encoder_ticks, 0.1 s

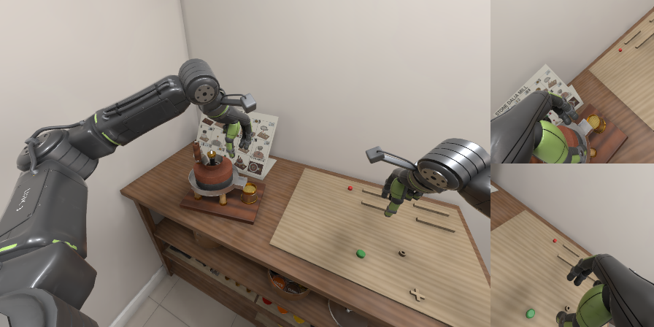R joints 84 31 -74 92 52 -85 60, 588 -123 238, 0 1 -100, 100 -4 0, 50, tips 15 14 124, 24 80 125, 6 79 125, -10 41 66, -21 39 59. L joints 93 61 -69 105 75 -84 37, 515 277 328, -1 1 -100, -100 10 1, 40, tips 15 -19 125, 24 -74 125, 6 -74 125, -10 -40 66, -22 -39 59. Torso joints 455. Base. Head 28 36. Camera 99 35 621, 72 38 -58, 46 -89 0
3000,2401,1211,3099,2645,1083,2733,50,15,14,124,24,80,125,6,79,125,-10,41,66,-21,39,59,3107,2738,1263,3242,2899,1097,2471,40,15,-19,125,24,-74,125,6,-74,125,-10,-40,66,-22,-39,59,455,0,0,2048,2363,2453

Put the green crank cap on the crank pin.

2999,2407,1212,3102,2646,1085,2731,51,15,14,124,24,80,125,7,80,125,-10,40,65,-21,39,58,3109,2734,1263,3245,2898,1093,2477,40,15,-19,124,24,-74,125,6,-74,125,-10,-40,66,-21,-39,59,455,0,1,2049,2363,2453
